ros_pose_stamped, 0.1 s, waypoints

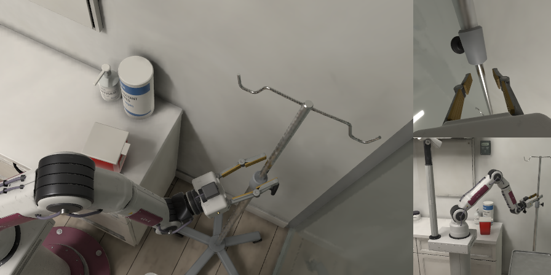R 450 -591 383, 71 -65 27, 68 74 -2, 58. Camera 22 -523 1338, 42 10 -90, 42 -90 10
pose: {position: {x: 0.4499, y: -0.5907, z: 0.3829}, orientation: {x: 0.215, y: 0.566, z: -0.294, w: 0.740}}
gripper: {position: 0.0583}

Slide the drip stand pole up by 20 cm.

pose: {position: {x: 0.4514, y: -0.5924, z: 0.3831}, orientation: {x: 0.220, y: 0.568, z: -0.290, w: 0.738}}
